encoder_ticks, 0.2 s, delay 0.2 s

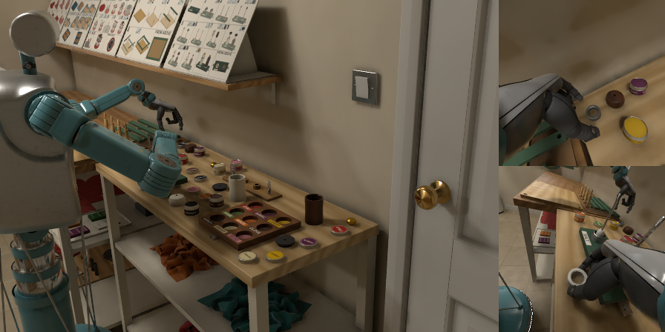R joints 59 39 -71 112 76 -54 10, 380 -25 18, -34 19 -92, 50 87 0, 23, tips 15 20 125, 15 73 126, 6 44 74. L joints 56 36 -19 68 59 -70 10, 655 326 84, -1 -39 -92, -100 0 1, 42, tips 15 -7 124, 15 -86 125, 6 -43 74. Torso joints 265. Base. Camera -211 -1596 656, 51 79 -34, 83 -55 -4
2720,2488,1240,3327,2910,1430,2161,23,15,20,125,15,73,126,6,44,74,2688,2453,1827,2826,2715,1254,2158,42,15,-7,124,15,-86,125,6,-43,74,265,0,0,2048

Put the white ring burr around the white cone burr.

2733,2490,1230,3331,2914,1434,2170,7,16,27,123,16,67,124,6,44,70,2687,2453,1827,2825,2715,1255,2158,42,15,-7,124,15,-86,125,6,-43,75,265,0,0,2048
